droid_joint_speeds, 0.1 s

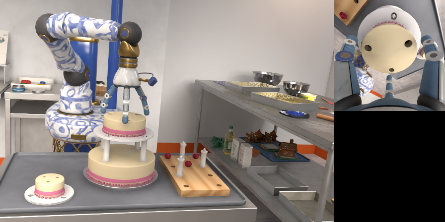R joints 20 55 84 85 125 -87 -58, 511 216 219, 0 1 -100, 51 -86 -1, 142, tips 0 -82 147, 71 41 147, -71 41 147. Torso joints 575. Base. Camera 1620 207 480, -97 12 -21, 11 99 9

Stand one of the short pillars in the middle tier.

[-0.01, -0.10, 0.08, -0.15, 0.09, -0.16, -0.07, 0.00, 0.000, 0.000, 0.000, 0.000, 0.000, 0.000, 0.000, 0.000, 0.000, 0.000, 0.000, 0.000, 0.00]
